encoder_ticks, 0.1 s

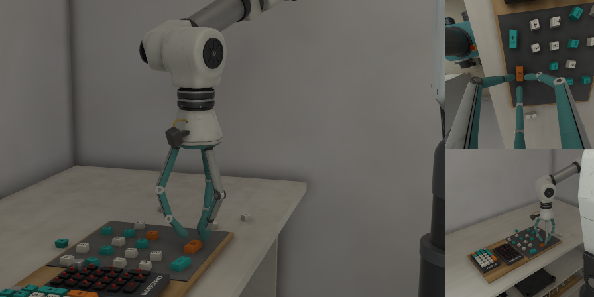R joints 82 52 -109 111 -105 68 -77, 402 -186 40, 0 0 -100, 76 -64 0, 26, tips 0 -19 200, 17 10 200, -17 10 200. Torso joints 396. Base. Camera 138 891 399, 20 -96 -20, -98 -20 1
2983,2642,807,3309,848,2825,1169,26,0,-19,200,17,10,200,-17,10,200,396,0,0,2048

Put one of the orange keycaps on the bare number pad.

2970,2639,803,3302,832,2810,1166,26,0,-20,200,16,10,200,-17,10,200,396,0,0,2048
